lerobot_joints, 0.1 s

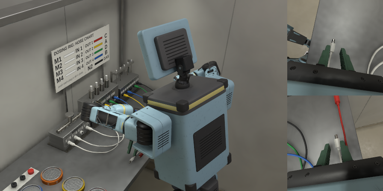R joints 101 59 -115 121 53 -91 143, 394 -379 48, 15 -49 -86, -96 -29 0, 27. L joints 100 15 -116 123 -91 94 37, 240 135 49, -14 48 -87, 96 29 0, 27. Torso joints 488. Base. Camera -717 1053 1218, 60 -62 -51, -70 -71 4
{"right_j1.pos": 101.1, "right_j2.pos": 58.6, "right_j3.pos": -115.3, "right_j4.pos": 121.1, "right_j5.pos": 53.2, "right_j6.pos": -91.3, "right_j7.pos": 143.2, "right_grip.pos": 25, "left_j1.pos": 100.1, "left_j2.pos": 14.7, "left_j3.pos": -115.5, "left_j4.pos": 123.4, "left_j5.pos": -90.5, "left_j6.pos": 94.3, "left_j7.pos": 37.4, "left_grip.pos": 25, "t1.pos": 487.6, "forward.pos": 0.0, "left.pos": 0.0, "turn_left.pos": 0.0}

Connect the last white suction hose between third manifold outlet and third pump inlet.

{"right_j1.pos": 100.7, "right_j2.pos": 58.7, "right_j3.pos": -118.0, "right_j4.pos": 120.1, "right_j5.pos": 51.5, "right_j6.pos": -88.6, "right_j7.pos": 143.8, "right_grip.pos": 25, "left_j1.pos": 97.8, "left_j2.pos": 13.9, "left_j3.pos": -117.6, "left_j4.pos": 122.7, "left_j5.pos": -93.3, "left_j6.pos": 93.0, "left_j7.pos": 38.4, "left_grip.pos": 25, "t1.pos": 487.6, "forward.pos": 0.2, "left.pos": 0.0, "turn_left.pos": 0.0}
